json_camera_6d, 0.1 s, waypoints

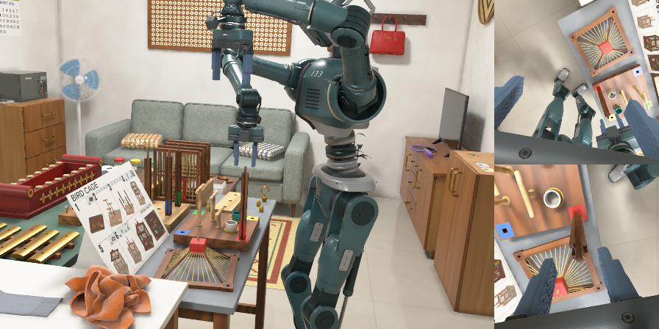R -7 -7 1620, -5 97 24, 98 9 -16, 46. L -42 -225 1284, -5 97 24, -66 -21 72, 110. Base. Camera 689, 5 -97 -24
{"right": {"position": [-0.007, -0.007, 1.620], "rotation": [0.172, -0.224, 0.959, 0.984, 0.087, -0.156], "gripper": 0.046}, "left": {"position": [-0.042, -0.225, 1.284], "rotation": [-0.746, 0.124, -0.654, -0.664, -0.210, 0.718], "gripper": 0.110}, "base": [0.000, 0.000, 0.000]}

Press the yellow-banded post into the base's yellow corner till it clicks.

{"right": {"position": [-0.035, -0.033, 1.627], "rotation": [0.173, -0.229, 0.958, 0.984, 0.086, -0.157], "gripper": 0.046}, "left": {"position": [-0.042, -0.225, 1.284], "rotation": [-0.756, 0.122, -0.643, -0.652, -0.213, 0.727], "gripper": 0.110}, "base": [0.000, 0.000, 0.000]}
